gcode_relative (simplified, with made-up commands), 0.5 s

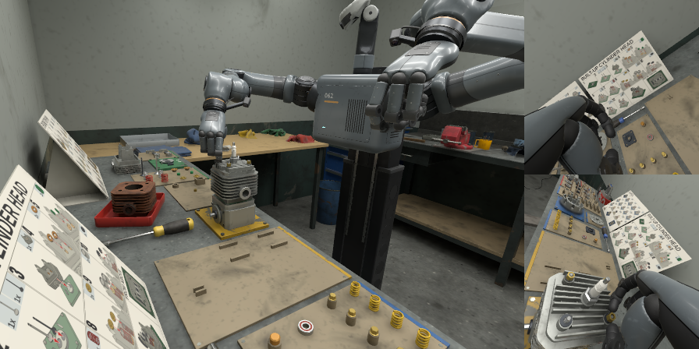R 573 -84 178, -1 -2 -100, 66 75 -2, 6, tips 16 31 107, 25 62 108, 6 45 64, -13 42 57. L 539 374 318, 0 0 -100, -100 0 0, 6, tips 17 -30 108, 25 -62 109, 6 -44 75, -13 -40 66. Base. Camera 977 583 379, -62 -73 -29, -77 64 4

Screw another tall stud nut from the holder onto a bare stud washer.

T1 G91 G1 X0.2 Y2.8 Z1.2 A0.4 B0.1 C35.9 S6.8
T1 M100 (thumb) 1.0 0.2 1.0
T1 M100 (middle) 0.0 -0.8 10.1
T1 M100 (ring) 0.2 -0.8 9.5
T2 G91 G1 X0.0 Y0.0 Z0.0 A0.0 B0.0 C0.0 S5.9
